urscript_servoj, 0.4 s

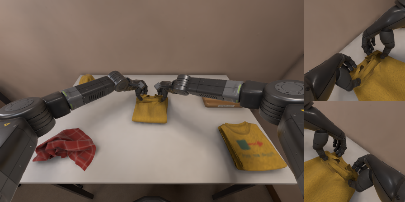R joints 90 25 -107 76 56 -34 66, 644 -52 830, 7 21 -97, 97 21 12, 35, tips 15 22 124, 21 72 125, 4 71 125, -12 70 122, -28 70 110. L joints 79 25 -87 69 68 -38 31, 651 50 829, 3 -22 -97, -92 38 -11, 35, tips 15 -22 124, 21 -72 125, 4 -71 125, -13 -68 121, -28 -71 109. Torso joints 256. Base. Head 0 42. Camera 114 0 1345, 69 0 -72, 0 -100 0
servoj([1.5707, 0.4282, -1.8670, 1.3238, 0.9726, -0.5997, 1.1459]) # right
rq_move(162) # right
set_thumb([0.015, 0.022, 0.124]) # right
set_index([0.021, 0.072, 0.125]) # right
set_middle([0.004, 0.071, 0.125]) # right
set_ring([-0.012, 0.070, 0.122]) # right
set_little([-0.028, 0.070, 0.110]) # right
servoj([1.3751, 0.4305, -1.5134, 1.1975, 1.1806, -0.6653, 0.5344]) # left
rq_move(163) # left
set_thumb([0.015, -0.022, 0.124]) # left
set_index([0.021, -0.072, 0.125]) # left
set_middle([0.004, -0.071, 0.125]) # left
set_ring([-0.013, -0.068, 0.121]) # left
set_little([-0.028, -0.071, 0.109]) # left
set_torso([0.256])
set_base([0.000, 0.000, 0.0000])
set_head([0.0001, 0.7320])

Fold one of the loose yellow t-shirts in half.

servoj([1.5341, 0.4433, -1.8304, 1.3655, 0.7642, -0.6284, 1.2952]) # right
rq_move(169) # right
set_thumb([0.015, 0.023, 0.124]) # right
set_index([0.020, 0.070, 0.125]) # right
set_middle([0.004, 0.070, 0.125]) # right
set_ring([-0.012, 0.071, 0.122]) # right
set_little([-0.027, 0.073, 0.109]) # right
servoj([1.3540, 0.4537, -1.5109, 1.2603, 0.9926, -0.6265, 0.6950]) # left
rq_move(169) # left
set_thumb([0.015, -0.023, 0.124]) # left
set_ring([-0.013, -0.071, 0.121]) # left
set_little([-0.028, -0.073, 0.109]) # left
set_base([0.000, 0.000, -0.0001])
set_head([-0.0028, 0.7312])
